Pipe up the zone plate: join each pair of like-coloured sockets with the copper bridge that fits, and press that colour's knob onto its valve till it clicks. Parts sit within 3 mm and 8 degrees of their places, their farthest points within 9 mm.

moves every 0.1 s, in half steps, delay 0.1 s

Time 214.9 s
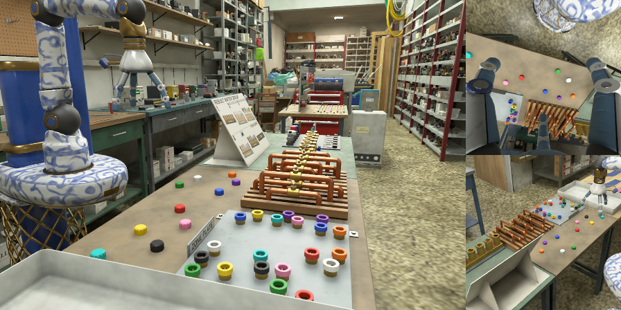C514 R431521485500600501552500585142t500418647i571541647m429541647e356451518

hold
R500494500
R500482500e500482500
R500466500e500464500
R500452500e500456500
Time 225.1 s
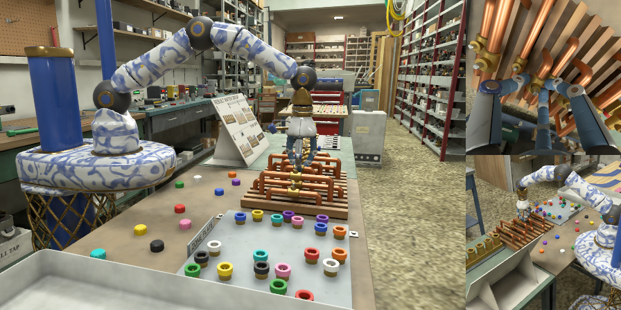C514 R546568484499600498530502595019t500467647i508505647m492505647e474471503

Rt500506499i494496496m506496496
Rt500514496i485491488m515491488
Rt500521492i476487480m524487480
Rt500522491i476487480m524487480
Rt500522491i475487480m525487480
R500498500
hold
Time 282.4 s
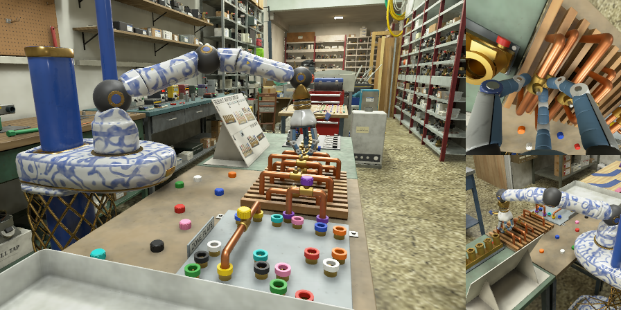C514 R558568523508599490468493405021t500468646i512507647m491505647e474488541

Ri495497500
Ri495497499
Ri498499499m503498498
Rt500509497i489494492m513493491
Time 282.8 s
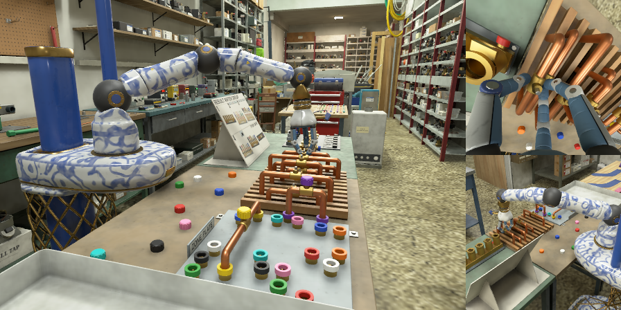C514 R558568523508599490468493405016t500468647i508504647m494503648e474488541

Rt500518494i480488485m522487484
Rt500522491i474486479m527485477
Ri475487480m526485478
Rt500521491
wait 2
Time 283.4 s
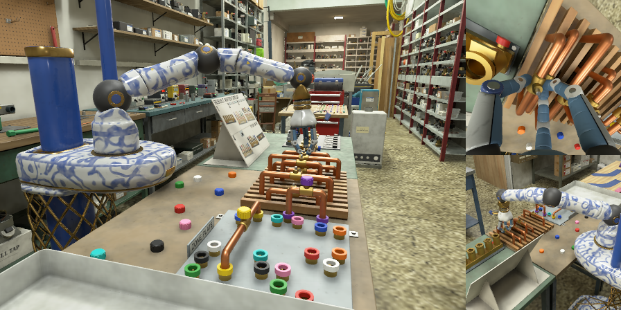C514 R558568523508599490468493405011t500471646i506503646m496502646e474488541

hold
hold
R500496500
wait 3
R498488499
R498474499
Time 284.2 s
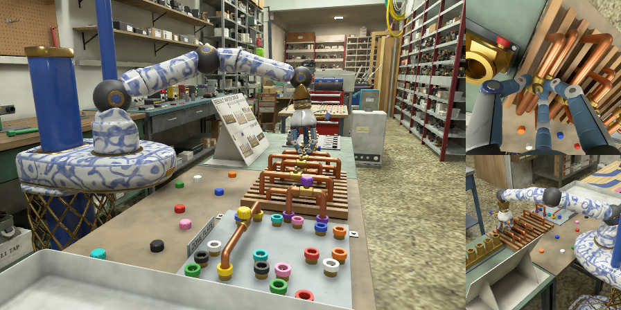C514 R559567523508599490468493405011t500471646i506503646m496502646e474487541

R498458499
R499446497
R497432493e492478494
R493424485
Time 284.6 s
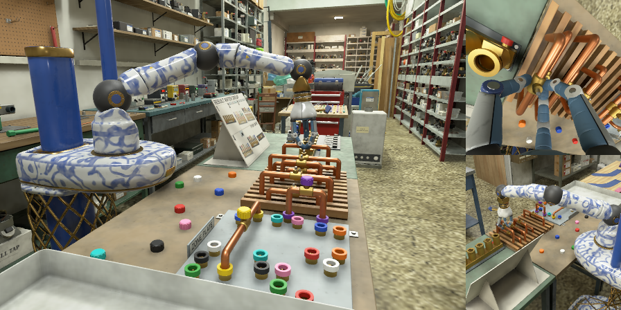C514 R558558523508599490468493405011t500471646i506503646m496502646e473483540

R486424471
R480430452
R472442432
R468452417
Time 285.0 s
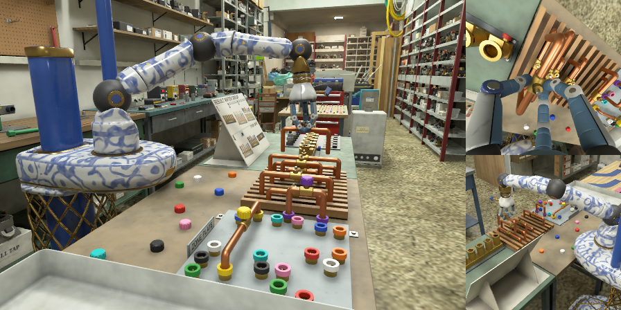C514 R556544517508599490468493405011t500471646i506503646m496502646e470476538

R464464407
R461476402499500502500
R459484401e490474476
R459488401
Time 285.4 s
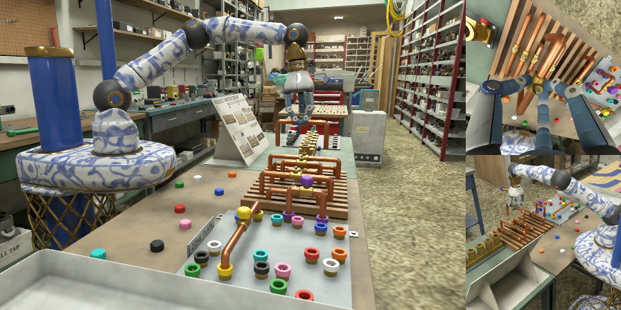C514 R548536498508599490468493405011t500471646i506503646m496502646e466467531

R460490399497500501500
R460490397
R460492399
R460492399499500502500
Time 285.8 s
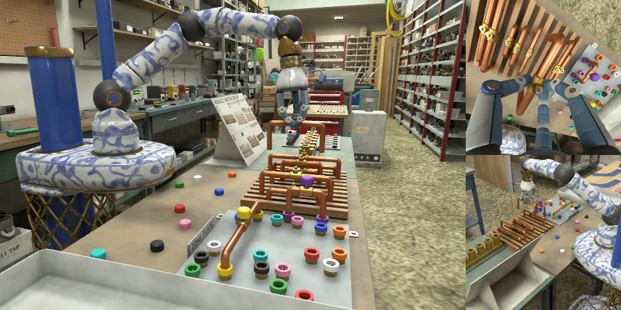C514 R540534476508599489468492405011t500471646i506503646m496502646e465462525

R460492399
R460492399497502501500e504496459
R458492398
R460492399497500501500
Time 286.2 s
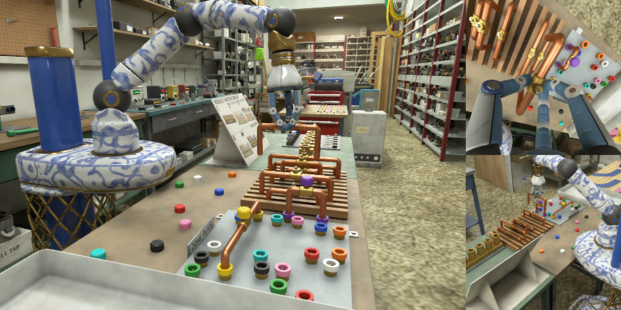C514 R531533454507599488468491406011t500471646i506503646m496502646e465459515

R460490399
R460490399
R460490399
R460492399497500501500
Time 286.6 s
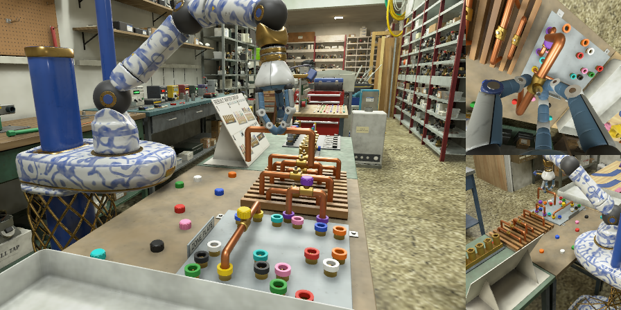C514 R522531432507599487468490406011t500471646i506503646m496502646e465459503

R460492399e505516440
R460494399497500501500
R460498399
R460506399
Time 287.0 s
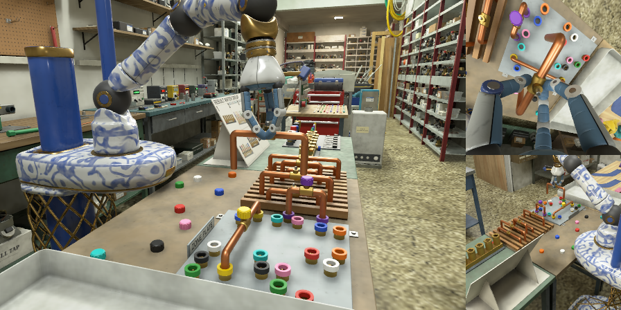C514 R513530411506599486468489406011t500471646i506503646m496502646e466462489

R460514399497500501500
R461522402
R465536410
R468550417
